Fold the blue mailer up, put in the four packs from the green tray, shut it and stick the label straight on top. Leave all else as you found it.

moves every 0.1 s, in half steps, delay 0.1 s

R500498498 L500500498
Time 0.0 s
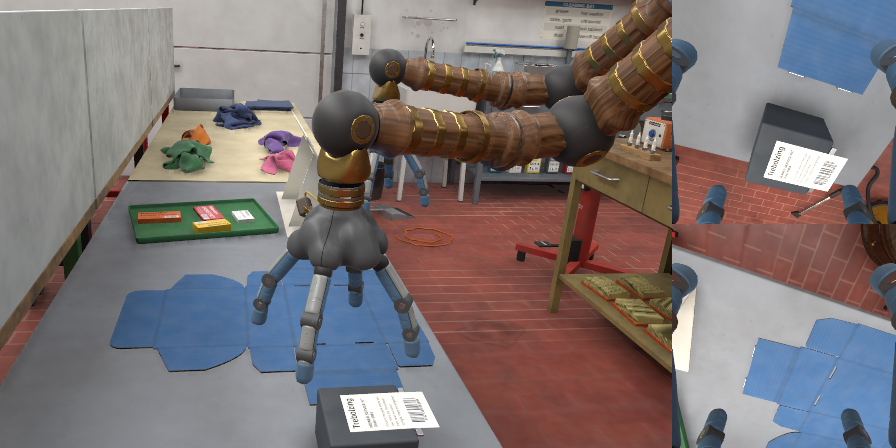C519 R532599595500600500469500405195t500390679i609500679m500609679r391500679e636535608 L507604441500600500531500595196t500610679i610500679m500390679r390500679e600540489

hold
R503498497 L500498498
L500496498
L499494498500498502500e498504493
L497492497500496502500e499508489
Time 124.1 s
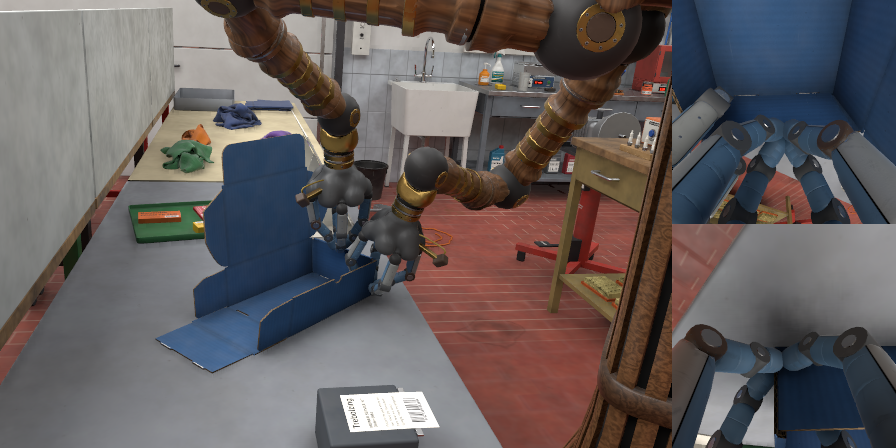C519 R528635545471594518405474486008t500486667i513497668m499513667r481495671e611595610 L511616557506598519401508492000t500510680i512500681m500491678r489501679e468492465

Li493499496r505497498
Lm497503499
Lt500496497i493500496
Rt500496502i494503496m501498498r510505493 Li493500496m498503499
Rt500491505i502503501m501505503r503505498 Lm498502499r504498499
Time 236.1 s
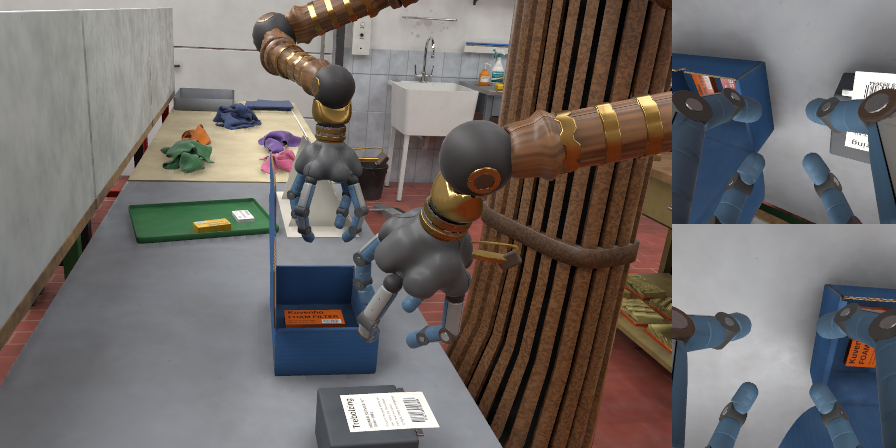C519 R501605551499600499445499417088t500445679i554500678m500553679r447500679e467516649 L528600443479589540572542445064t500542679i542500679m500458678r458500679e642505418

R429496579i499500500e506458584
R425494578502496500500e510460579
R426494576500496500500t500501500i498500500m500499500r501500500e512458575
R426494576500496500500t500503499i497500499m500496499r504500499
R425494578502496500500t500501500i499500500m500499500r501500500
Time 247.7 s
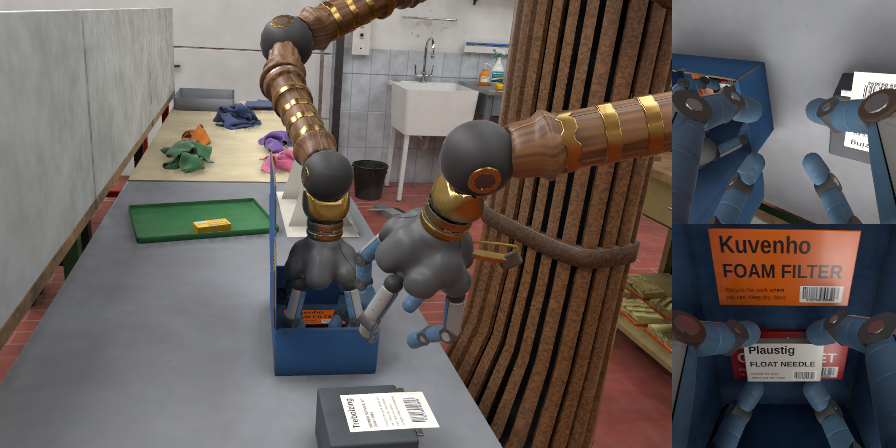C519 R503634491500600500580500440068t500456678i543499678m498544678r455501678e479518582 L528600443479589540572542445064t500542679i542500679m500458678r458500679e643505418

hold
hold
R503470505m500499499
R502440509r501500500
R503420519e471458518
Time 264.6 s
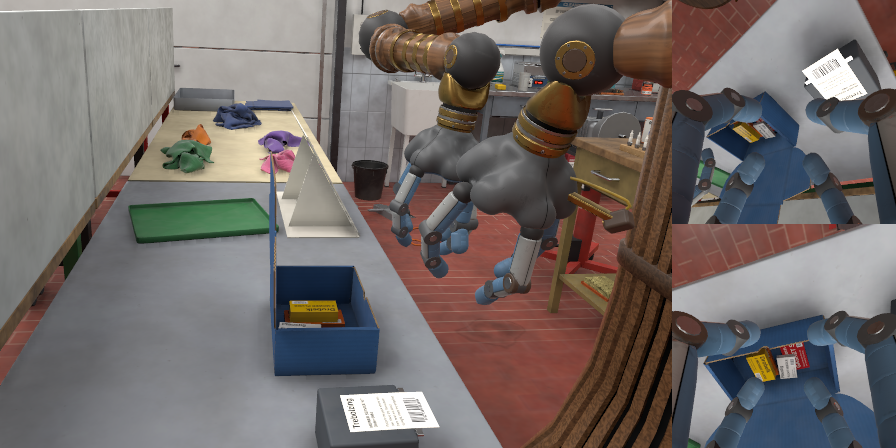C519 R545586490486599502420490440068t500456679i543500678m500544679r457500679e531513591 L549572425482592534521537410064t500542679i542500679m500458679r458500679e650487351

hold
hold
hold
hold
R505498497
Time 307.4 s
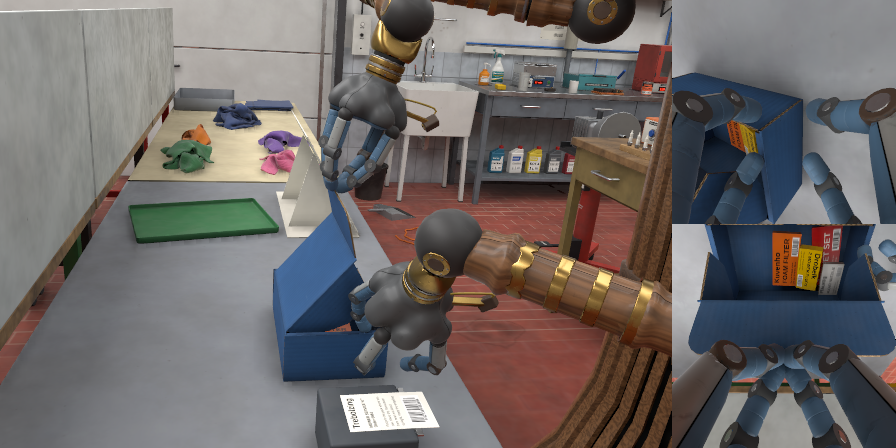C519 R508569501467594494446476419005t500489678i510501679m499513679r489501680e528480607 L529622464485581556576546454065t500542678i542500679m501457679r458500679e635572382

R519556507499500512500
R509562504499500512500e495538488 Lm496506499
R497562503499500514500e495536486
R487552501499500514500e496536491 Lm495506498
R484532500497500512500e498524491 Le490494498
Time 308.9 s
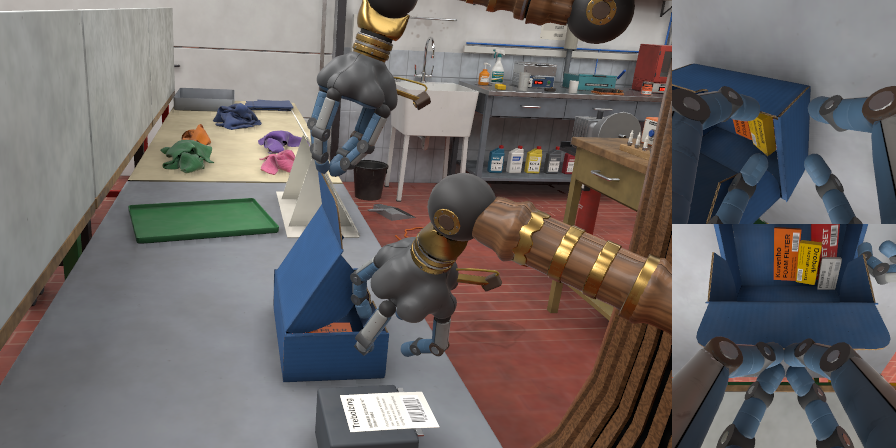C519 R504559500472596495444480419012t500486678i511501679m499518679r486501679e529476607 L529614464477585547574547451066t500544678i544500679m498459678r456500679e634569379

Rt500499498i497499496m500495497r504499497
R500500502t500504496i491500493m500489494r511499494
Rt500508495i487500491m500485492r515499492
Ri489500494r511500494
R503498505t500500501i499500500m500499500r501500500
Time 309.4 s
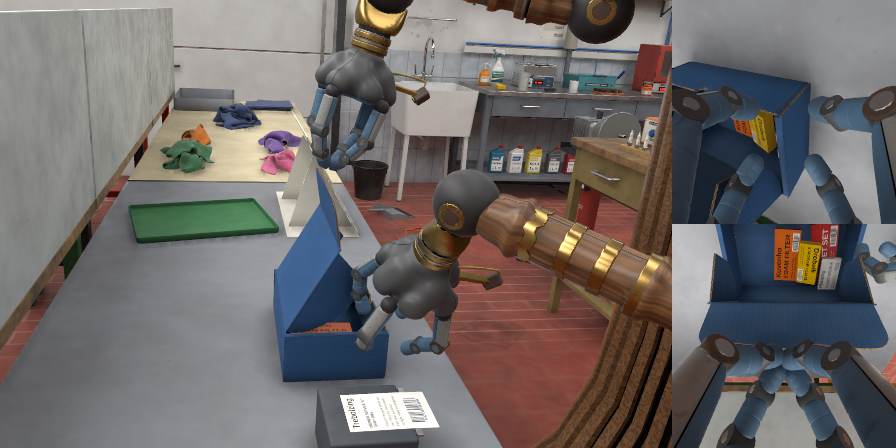C519 R504559500473596496444481419007t500487676i508500676m500514676r491500676e529475607 L529614464476585547574547451069t500544678i544500679m500456678r455500679e634569379

Rt500499501i501500501m500502501r498500501
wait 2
Rm500499500r501500500
Ri499500500
R502498507t500497501i505499502m501503502r497500502 L501498502498500501500t500503500i503500500m500497500r498500500
R496494532497500497500t500500501m501499502r498499502 L501490506487498509500
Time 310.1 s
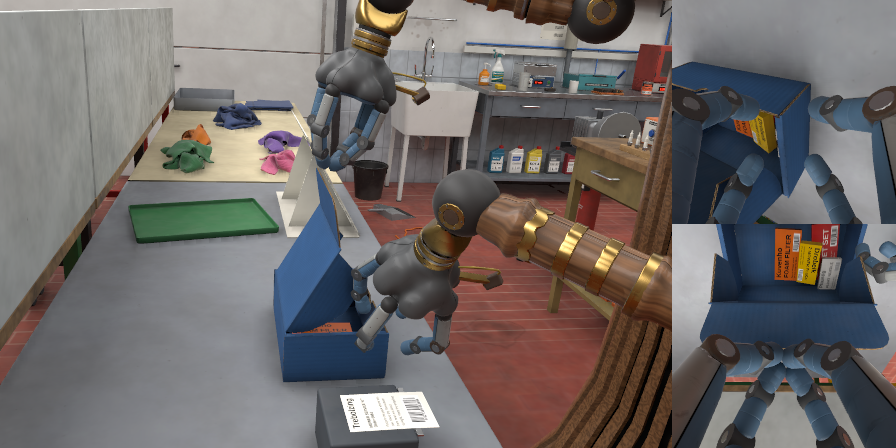C519 R504559501473596496444481419011t500485677i510500677m500516677r489500677e529475607 L529614464476585546573547451069t500545678i544500679m500456678r455500679e634569379

R490492559493498494500t500497501i505499501m500502501r497499501 L501482513477494517500m500497500r497500500
R487496577491498494500t500502498i497500497m500496497r503500497e527512585 L500476516472492522500t500503500i503500500m500495500r496500500
R485502579490500491500t500497500i505500500m500501500r495500500e529514581 L500476516471492524500i503500500m500495500
R486510575490500491500t500498501i505500501m500502501 L501478515471492524500t500505500i505500500m501492500r495500500
R487520571490498489500t500495502i508500502m500505502r492500502 L501478513471492524500m501493501
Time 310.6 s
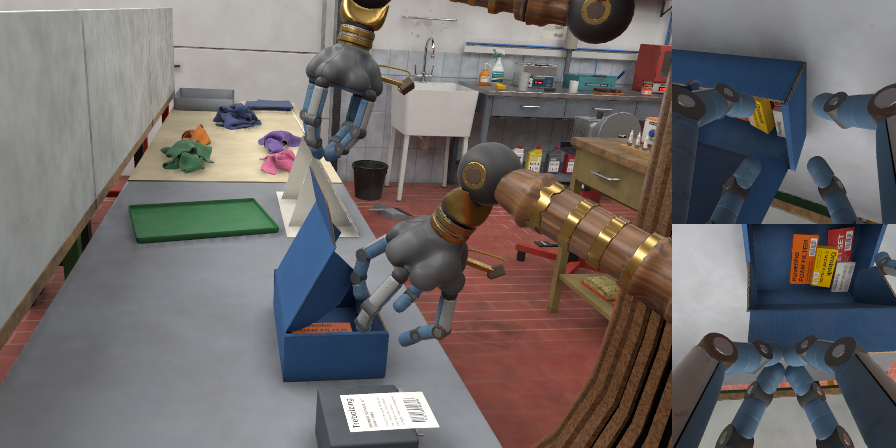C519 R500559517479597489444478420013t500483677i515500677m500516678r486500677e534477624 L528610466459588526568548445080t500549678i549500679m499450678r451500679e633569379

R488530567488498489500m500504501r495500501 L499478512471492524500m501494501
R489538561488498489500 L499480512471492524500
R490546557490498489500t500497500i503500500m500504500r496500500e530550553 L499480512471492524500m500499500
R493552552490498491500t500498500i502500500m500502500r498500500e530548546 L501478515471492524500m500501500
R493558544488498491500t500495500i505500500m500505500r495500500e528554538 L501480513471492524500
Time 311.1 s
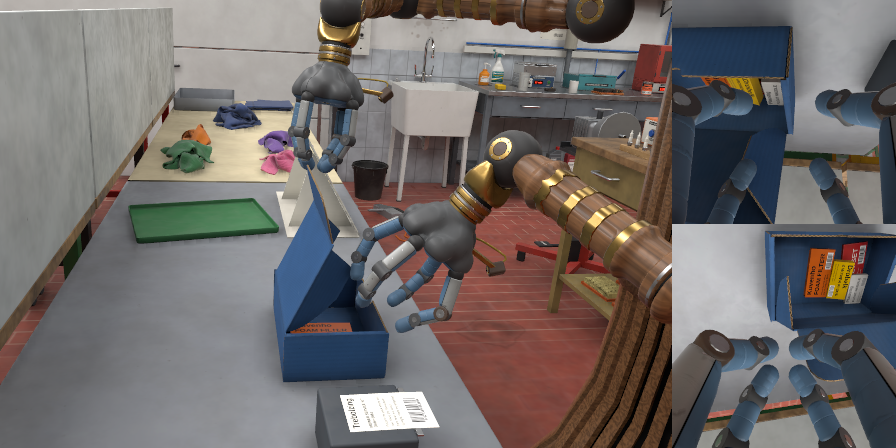C519 R497569534489597478443476421023t500478679i521500679m500521679r479500679e544490644 L526604468439579500562547437088t500553678i552500679m500445679r447500679e626570383

R495562538488500491500t500498500i502500500m500502500r498500500 L499480512474492522500
R494566532492500492500t500495500i506500500m500506500r494500500 L501486506482494514500m500501500
R496566526492498492500t500498500i502500500m500502500r498500500 L501496502
R497568520492498492500t500494500i506500500m500507500r494500500e515556508
R498570516493500494500t500498500i502500500m500502500r498500500e512550503
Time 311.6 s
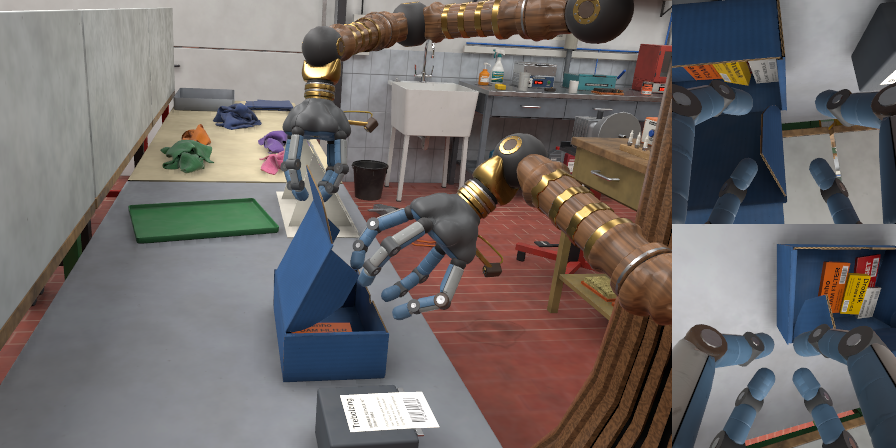C519 R495587543498595469442473423034t500473679i527500679m500526679r474500679e551506652 L526600470430570485559544432087t500553678i552500679m500447679r447500679e618572388

R497570512495500495500t500494500i507500500m500507500r493500500e509550498
R498570508495500495500t500498500i502500500m500502500r497500500e508554494
R499572504495500497500t500494500i507500500m500507500r493500500e506550491
R500572502495500497500t500498500i502500500m500502500r498500500e505548489
R498570500495500497500t500494500i507500500m500507500r493500500e504548484
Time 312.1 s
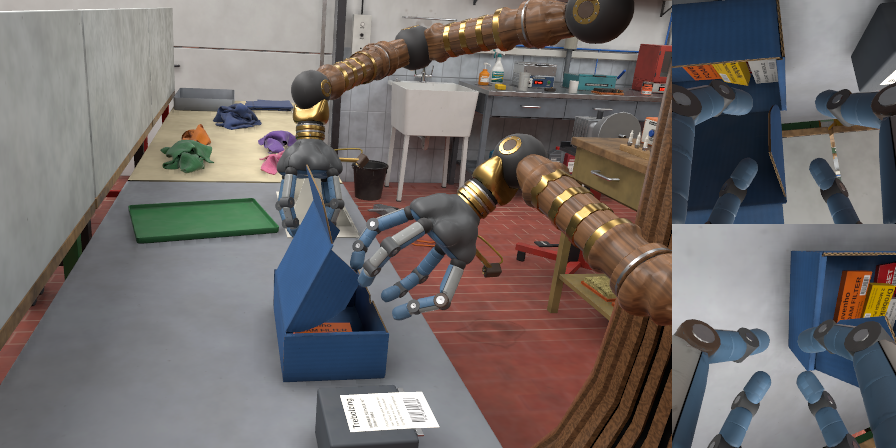C519 R494608545504593463441472424047t500466679i533500679m500533679r467500679e554520652 L526600470430570485559544432087t500553678i552500679m500447679r447500679e618572388

R499570496497500497500t500498500i502500500m500502500r498500500e503550480
R499572494499500498500t500493500i507500500m500507500r493500500e501548478
R499568494498500500500t500495500e499544477
R499542496498500500500e498526483
hold
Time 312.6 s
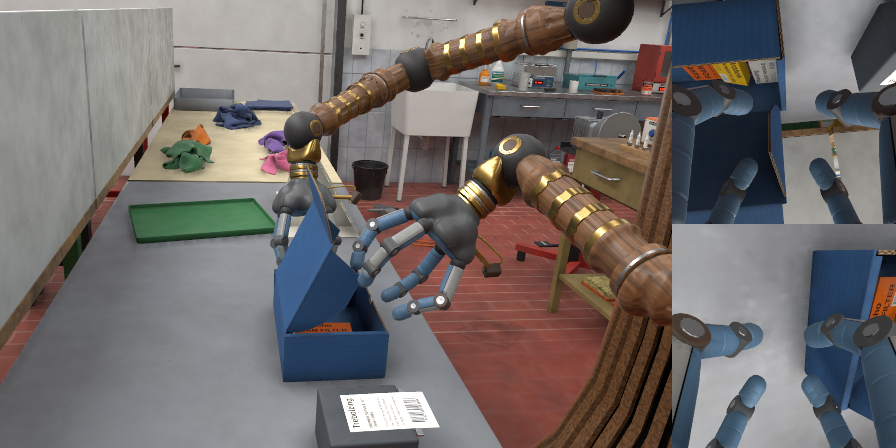C519 R494627544507591460441472425062t500459679i540500679m500540679r459500679e555533648 L525600470430570485559544432087t500553678i552500679m500447679r447500679e618572388

hold
hold
hold
hold
R500498498 L502500499
R501498494 L501500496
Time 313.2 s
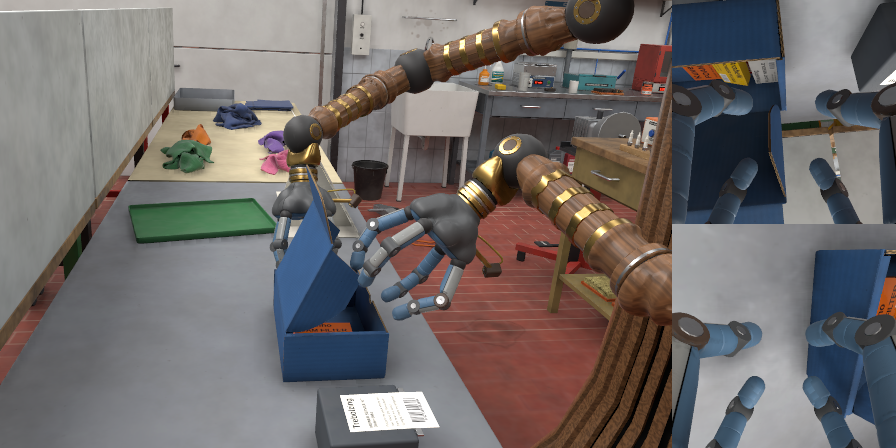C519 R494628544507591460440472425064t500458679i541500679m500541679r458500679e555533647 L526600470430570485559544432087t500553678i552500679m500447679r447500679e618572388

L501500496
hold
hold
R504498493 L481516495498500501500
R508498485 L459532492495498503500
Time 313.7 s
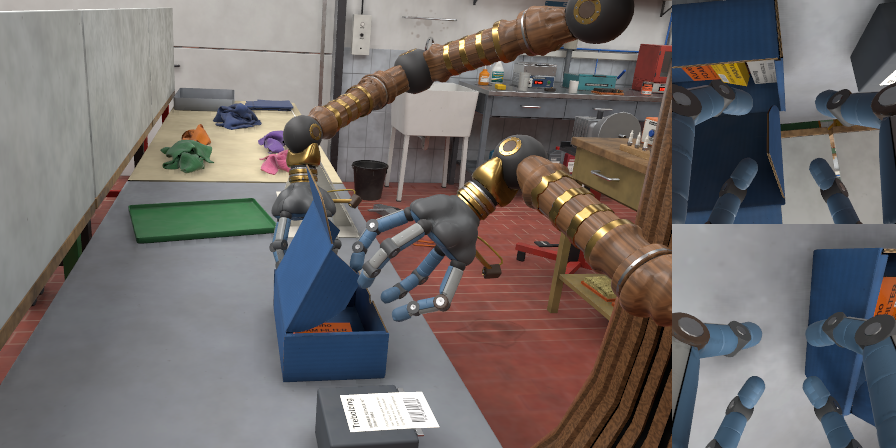C519 R494628543507591460440472425064t500458679i541500679m500542679r458500679e555533647 L525601469430570485559544432087t500553678i552500679m500447679r447500679e618572388

R509500480 L451538490493496502500
R507500481500502500500 L455538491493496502500
R505498489 L459538492495496503500
L461538492497496503500
L465534491497496503500
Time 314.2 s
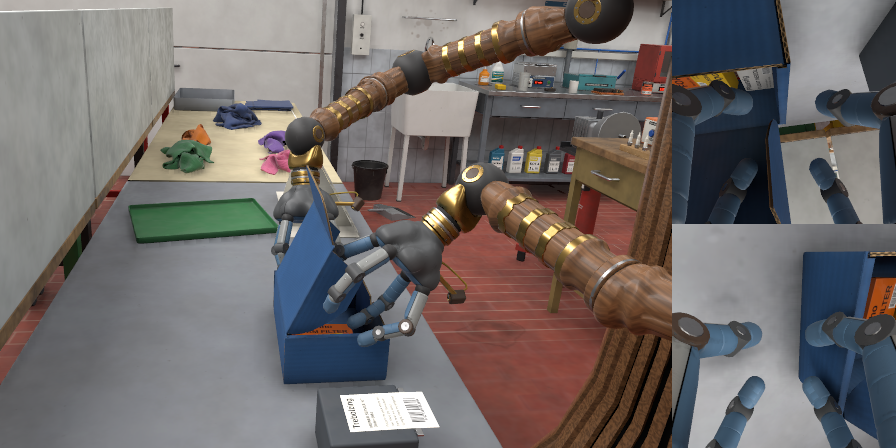C519 R495628539507591460440472425063t500458679i541499679m500541679r458500679e554534645 L513611467429568479560542432087t500553678i552500679m500447679r447500679e614574392

Ri501501500 L469528490497496503500
L472526489498498501500
L476526490
L482524489500500502500m499501500
L488520491
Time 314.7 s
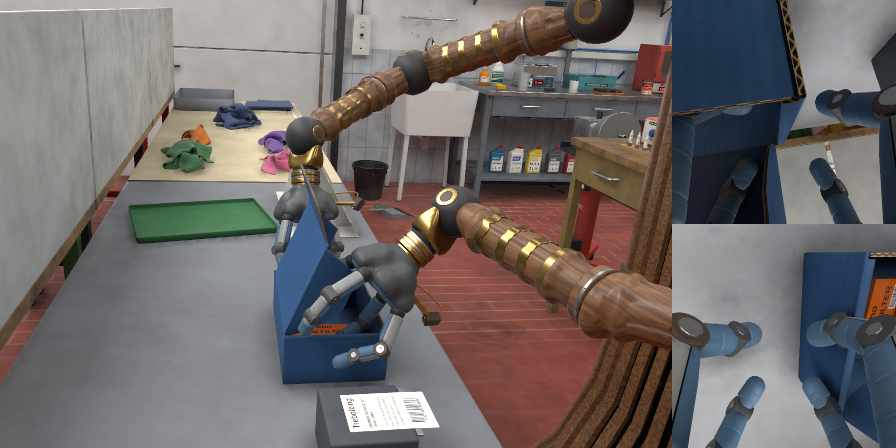C519 R495628539507591460440472425064t500458679i542500679m500541679r458500679e554534645 L503620464429566475561541433086t500553678i552500679m501447679r447500679e612575395

L496518493
L499514498500500500500
L502510500
L502508500
L501508502
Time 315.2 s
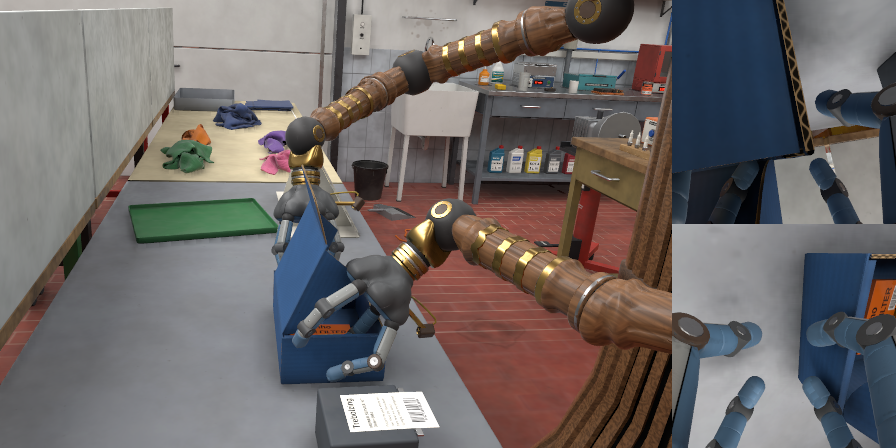C519 R495628539507591460440472425064t500458679i542500679m500541679r458500679e554534645 L502624463429565475561541433085t500553678i551499678m500448679r447500679e612576395

L501504504i504501501
L500502510i506502502
L498502516i508502502
L500502518
L499502520i511501503
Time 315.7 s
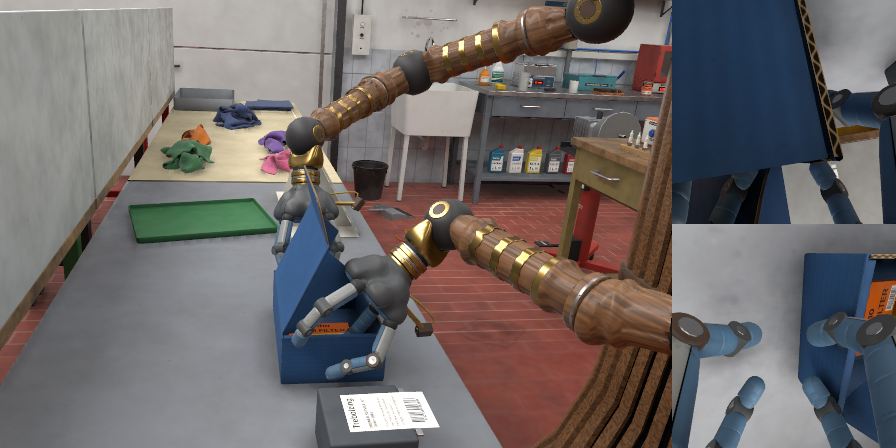C519 R495628539507591460440472425063t500458679i542500679m500541679r458500679e554534645 L501625465429566475561541433085t500553678i546500677m500448679r447500679e611576397

L499502522i512501503
Rm500501500 L499502522i513501503e481504518
L500502518i514501503e482502516
L500502516i515501503
Li515501503
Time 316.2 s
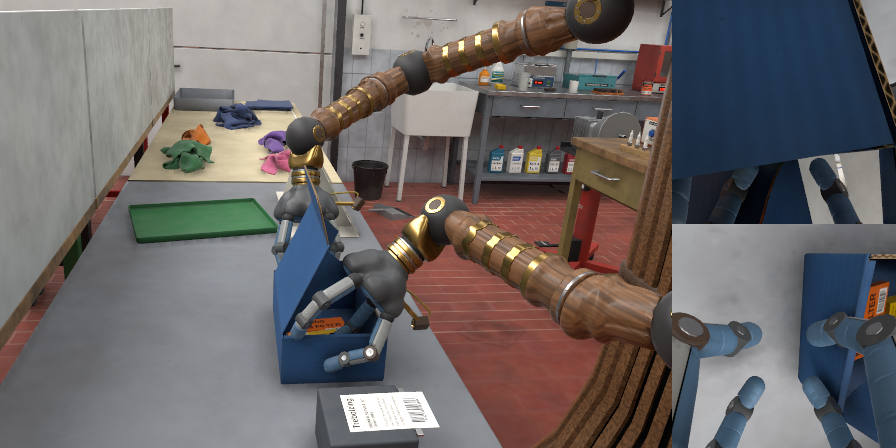C519 R495628539507591460440471425064t500458679i542500679m500541679r458500679e554534645 L501624470429566475561541433085t500553678i550499678m500448679r447500679e608577400

Li513502502
L502502500t500499500i504501500
Li500501500
Rm501501501 L502498500t500498501i499501500
L507486496i497500500
